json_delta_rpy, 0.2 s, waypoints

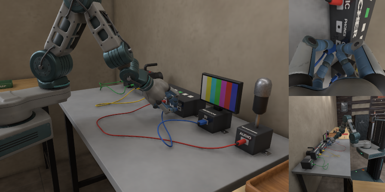R 555 -348 60, 71 -30 -64, 16 -81 56, 15, tips 0 -25 157, 11 0 154, 0 9 154, -24 0 157. Base. Camera -237 -788 391, 76 57 -31, 60 -80 0

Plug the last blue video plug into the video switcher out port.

{"arm": {"position": {"x": -0.1, "y": 0.1, "z": 0.0}, "grip": 0.00, "thumb": {"thumb_x": 0.0, "thumb_y": 7.6, "thumb_z": -2.7}, "index": {"index_x": -4.0, "index_y": 0.0, "index_z": -1.9}, "middle": {"middle_x": 0.0, "middle_y": -3.4, "middle_z": -1.8}, "ring": {"ring_x": 10.3, "ring_y": -1.0, "ring_z": -4.7}}}
